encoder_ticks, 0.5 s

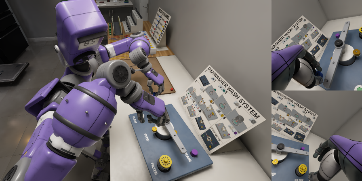R joints 152 69 -83 125 92 -94 56, 421 -239 332, 0 0 -100, 100 0 0, 39, tips 15 20 125, 24 74 126, 6 74 126, -10 40 66. L joints 126 40 -81 130 68 -86 73, 444 43 207, 0 0 -100, -96 28 0, 11, tips 15 -34 124, 24 -59 126, 6 -59 126, -10 -43 57. Torso joints 408. Base. Camera 402 -534 730, -8 74 -66, 99 10 -1
3778,2839,1103,3474,3090,978,2682,39,15,20,125,24,74,126,6,74,126,-10,40,66,3480,2506,1129,3524,2824,1066,2884,11,15,-34,124,24,-59,126,6,-59,126,-10,-43,57,408,0,0,2048

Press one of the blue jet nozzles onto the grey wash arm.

3777,2839,1102,3473,3089,978,2680,40,15,20,125,24,74,126,6,74,126,-10,40,66,3476,2457,1098,3488,2824,1032,2873,0,16,-41,122,23,-56,124,7,-56,124,-10,-43,57,408,0,0,2048
